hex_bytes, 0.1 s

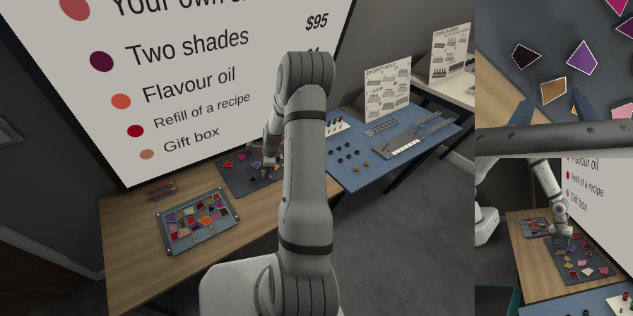R 135 733 581, 0 100 0, 12 0 99, 55. Base. Camera 774, 0 74 67, 100 0 0

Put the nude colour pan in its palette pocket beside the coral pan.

7FE7F58428008008007F8800800800
